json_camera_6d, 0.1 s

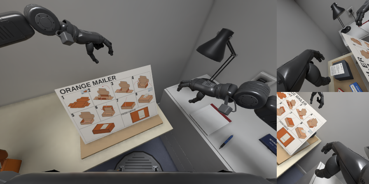R 240 14 498, -22 40 89, -60 -77 20, 64, tips 15 7 124, 23 86 125, 6 87 126, -10 41 66, -21 39 60. L -170 -173 475, 12 48 87, -75 62 -24, 63, tips 15 -8 124, 24 -86 125, 6 -86 125, -10 -41 66, -21 -39 60. Base. Camera 1445, 0 -64 -77
{"right": {"position": [0.240, 0.014, 0.498], "rotation": [-0.769, 0.489, -0.412, -0.601, -0.773, 0.204], "gripper": 0.064, "thumb": [0.015, 0.007, 0.124], "index": [0.023, 0.086, 0.125], "middle": [0.006, 0.087, 0.126], "ring": [-0.010, 0.041, 0.066], "little": [-0.021, 0.039, 0.060]}, "left": {"position": [-0.170, -0.173, 0.475], "rotation": [0.649, 0.627, -0.431, -0.752, 0.616, -0.237], "gripper": 0.063, "thumb": [0.015, -0.008, 0.124], "index": [0.024, -0.086, 0.125], "middle": [0.006, -0.086, 0.125], "ring": [-0.010, -0.041, 0.066], "little": [-0.021, -0.039, 0.060]}, "base": [0.000, 0.000, 0.000]}

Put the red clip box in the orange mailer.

{"right": {"position": [0.239, 0.014, 0.498], "rotation": [-0.769, 0.490, -0.411, -0.601, -0.773, 0.203], "gripper": 0.065, "thumb": [0.015, 0.007, 0.124], "index": [0.023, 0.086, 0.125], "middle": [0.006, 0.087, 0.126], "ring": [-0.010, 0.041, 0.065], "little": [-0.021, 0.039, 0.060]}, "left": {"position": [-0.146, -0.191, 0.516], "rotation": [0.538, 0.721, -0.437, -0.842, 0.487, -0.233], "gripper": 0.064, "thumb": [0.015, -0.008, 0.124], "index": [0.024, -0.086, 0.125], "middle": [0.006, -0.087, 0.125], "ring": [-0.010, -0.041, 0.066], "little": [-0.021, -0.039, 0.059]}, "base": [0.000, 0.000, 0.000]}
